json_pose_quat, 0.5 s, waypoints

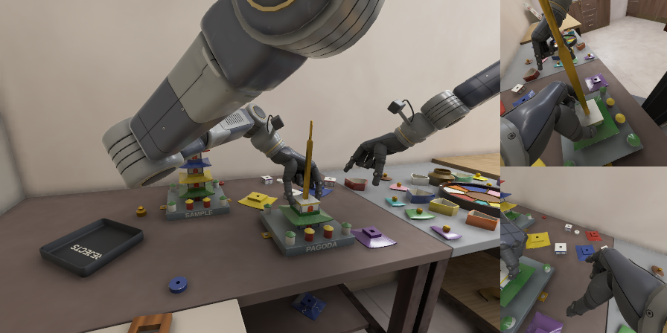R 399 -154 122, 0 42 -91, 100 0 0, 71, tips 15 -12 123, 15 104 124, 6 44 74, -10 40 66, -21 39 60. L 362 34 88, -42 0 -91, 0 100 0, 37, tips 16 -11 125, 15 -80 125, 6 -45 63, -10 -42 56, -22 -42 51. Camera -125 319 334, 92 -27 -29, -28 -96 1
{"right": {"position": [0.399, -0.154, 0.122], "rotation": [0.152, -0.691, -0.690, -0.153], "gripper": 0.071, "thumb": [0.015, -0.012, 0.123], "index": [0.015, 0.104, 0.124], "middle": [0.006, 0.044, 0.074], "ring": [-0.010, 0.040, 0.066], "little": [-0.021, 0.039, 0.060]}, "left": {"position": [0.362, 0.034, 0.088], "rotation": [0.213, 0.001, -0.977, 0.001], "gripper": 0.037, "thumb": [0.016, -0.011, 0.125], "index": [0.015, -0.080, 0.125], "middle": [0.006, -0.045, 0.063], "ring": [-0.010, -0.042, 0.056], "little": [-0.022, -0.042, 0.051]}}

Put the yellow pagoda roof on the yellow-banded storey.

{"right": {"position": [0.398, -0.154, 0.122], "index": [0.015, 0.105, 0.124]}, "left": {"position": [0.413, 0.037, 0.117], "rotation": [0.213, 0.050, -0.976, 0.010], "gripper": 0.041, "thumb": [0.015, -0.011, 0.125], "index": [0.015, -0.083, 0.125], "middle": [0.006, -0.044, 0.074], "ring": [-0.010, -0.040, 0.065], "little": [-0.021, -0.039, 0.059]}}
